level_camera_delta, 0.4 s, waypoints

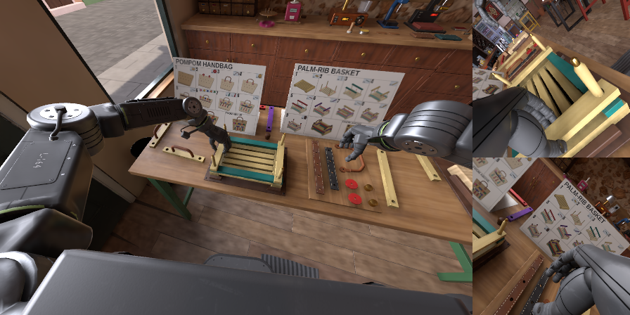R 316 353 285, -1 100 0, 18 0 98, 38, tips 12 14 104, 18 65 106, 3 65 105, -11 65 102, -24 67 92. L -66 502 411, 0 100 0, -97 0 23, 22, tips 12 -21 105, 17 -55 105, 3 -56 105, -11 -55 102, -23 -52 92. Base. Camera 564, 0 80 60, 100 0 0

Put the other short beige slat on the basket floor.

R573518511501499499499t500500500l500500500 L500495501500502500504t500502500i501497500m500497501r500497500l500497500 B500500500
